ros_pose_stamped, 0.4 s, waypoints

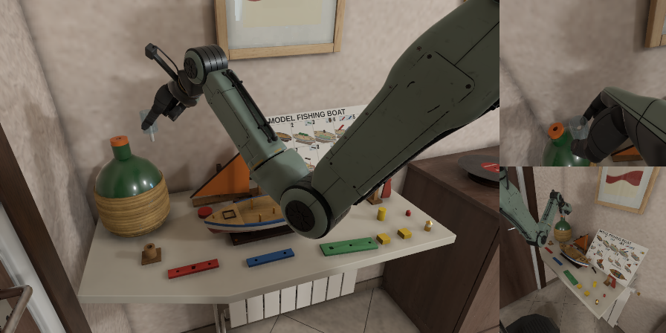R 667 353 337, 23 67 -71, 95 -32 0, 20, tips 20 28 149, 20 81 150, 8 54 76, -14 51 67. Camera -116 338 569, 85 -27 -46, -32 -95 -3
pose: {position: {x: 0.6672, y: 0.3527, z: 0.3367}, orientation: {x: -0.752, y: -0.536, z: -0.311, w: 0.224}}
gripper: {position: 0.0201}
thumb: {thumb_x: 0.0195, thumb_y: 0.0282, thumb_z: 0.1487}
index: {index_x: 0.0201, index_y: 0.0810, index_z: 0.1500}
middle: {middle_x: 0.0083, middle_y: 0.0538, middle_z: 0.0756}
ring: {ring_x: -0.0135, ring_y: 0.0513, ring_z: 0.0669}

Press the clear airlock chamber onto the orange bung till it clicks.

pose: {position: {x: 0.7034, y: 0.3837, z: 0.3541}, orientation: {x: -0.755, y: -0.531, z: -0.315, w: 0.220}}
gripper: {position: 0.0048}
thumb: {thumb_x: 0.0212, thumb_y: 0.0433, thumb_z: 0.1456}
index: {index_x: 0.0222, index_y: 0.0667, index_z: 0.1466}
middle: {middle_x: 0.0083, middle_y: 0.0530, middle_z: 0.0762}
